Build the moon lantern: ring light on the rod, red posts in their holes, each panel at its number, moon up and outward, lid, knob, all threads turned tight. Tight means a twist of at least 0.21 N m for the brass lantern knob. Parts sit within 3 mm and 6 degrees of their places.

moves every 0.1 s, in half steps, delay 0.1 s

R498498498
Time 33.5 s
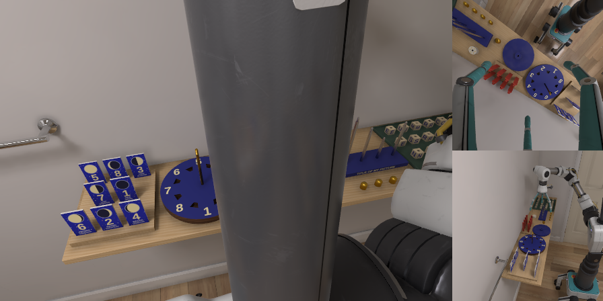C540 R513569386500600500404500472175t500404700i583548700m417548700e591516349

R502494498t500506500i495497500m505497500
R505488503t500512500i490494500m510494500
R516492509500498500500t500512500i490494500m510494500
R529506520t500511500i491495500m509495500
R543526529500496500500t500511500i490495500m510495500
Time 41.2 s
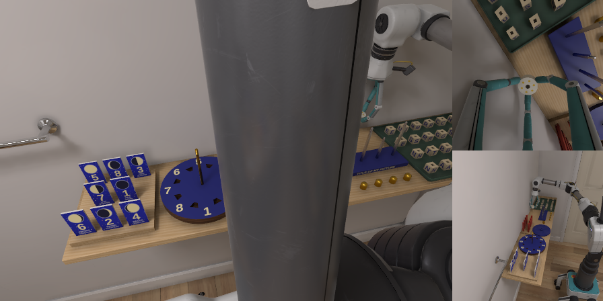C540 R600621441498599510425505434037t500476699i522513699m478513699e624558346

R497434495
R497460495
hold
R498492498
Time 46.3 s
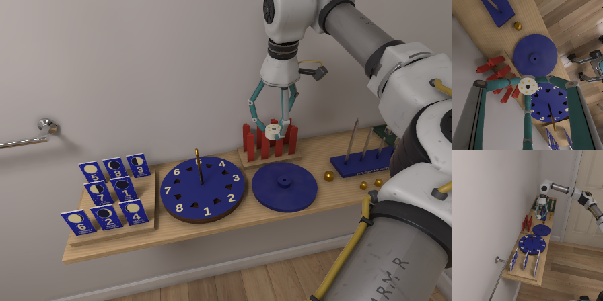C540 R521600392498600510424505435037t500476699i522513699m478513699e554548303

R349502479e452480537
R349502477498498502500e448480536
R351502478e441482541
R361502480e441484539
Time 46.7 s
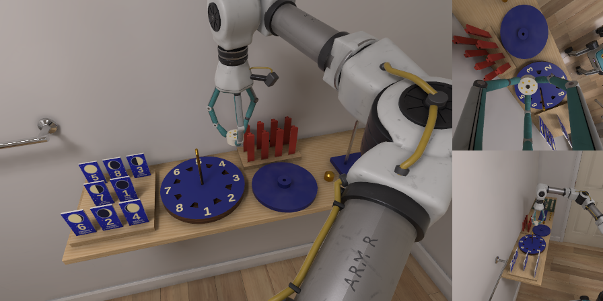C540 R495601389498600509424504435037t500476699i522513699m478513699e547544309

R375500481500500502500e444486535
R407502485
R437506489
R467506493500500502500
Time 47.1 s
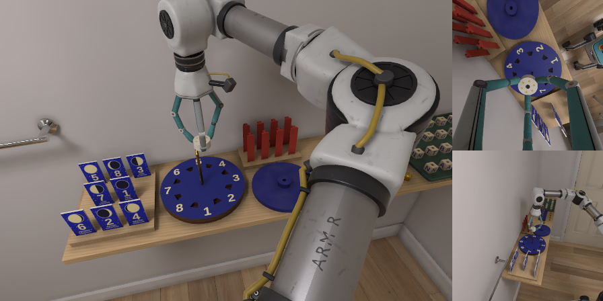C540 R476602387498600508425504434037t500476699i522513699m478513699e537541314

hold
hold
hold
hold
R498498498
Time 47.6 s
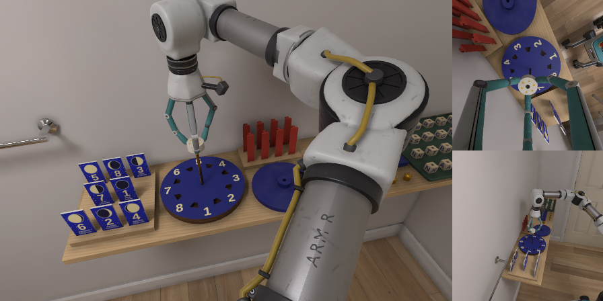C540 R473602387497600508425503434037t500476699i522513699m478513699e535541316

R499500496
R499502496
R499504496
R498506498
R498506498
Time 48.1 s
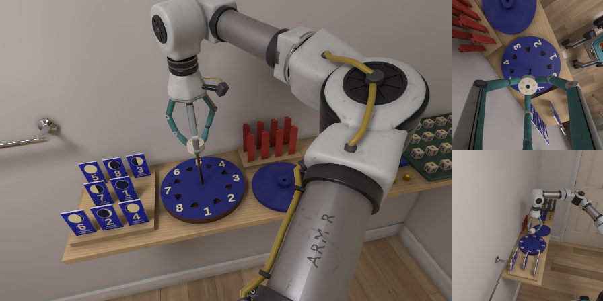C540 R473603386497600508425503434037t500476699i522513699m478513699e536541316

hold
hold
hold
R498514498
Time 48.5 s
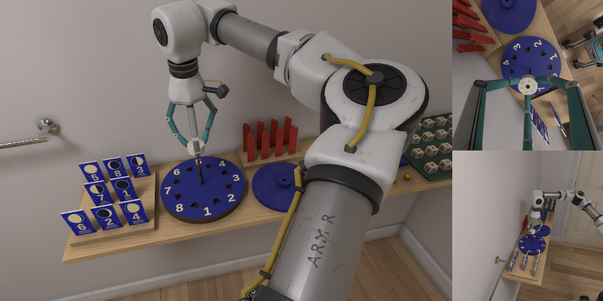C540 R473604387497600508425503434037t500476699i522513699m478513699e536542316

R498532498
R499562496
R499582496
R499598496
